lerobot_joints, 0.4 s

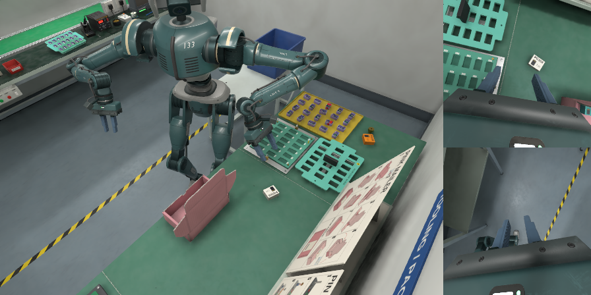R joints 45 63 -47 135 61 -93 53, 388 -237 969, 34 4 -94, 14 -99 1, 30. L joints 95 89 -116 138 45 -93 120, 321 432 938, 22 51 -83, 91 -40 0, 66. Torso joints 419. Base. Camera 1033 512 1755, -63 -24 -74, -30 95 -6
{"right_j1.pos": 45.5, "right_j2.pos": 62.7, "right_j3.pos": -47.2, "right_j4.pos": 135.0, "right_j5.pos": 61.2, "right_j6.pos": -92.8, "right_j7.pos": 52.7, "right_grip.pos": 27, "left_j1.pos": 95.5, "left_j2.pos": 88.5, "left_j3.pos": -116.1, "left_j4.pos": 137.5, "left_j5.pos": 44.9, "left_j6.pos": -92.8, "left_j7.pos": 119.9, "left_grip.pos": 60, "t1.pos": 419.3, "forward.pos": 0.0, "left.pos": 0.0, "turn_left.pos": 0.0}

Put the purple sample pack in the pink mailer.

{"right_j1.pos": 45.5, "right_j2.pos": 62.6, "right_j3.pos": -47.3, "right_j4.pos": 135.0, "right_j5.pos": 61.2, "right_j6.pos": -92.9, "right_j7.pos": 52.7, "right_grip.pos": 27, "left_j1.pos": 95.7, "left_j2.pos": 109.4, "left_j3.pos": -116.2, "left_j4.pos": 132.2, "left_j5.pos": 39.3, "left_j6.pos": -79.5, "left_j7.pos": 98.7, "left_grip.pos": 60, "t1.pos": 419.3, "forward.pos": 0.0, "left.pos": 0.1, "turn_left.pos": 0.0}
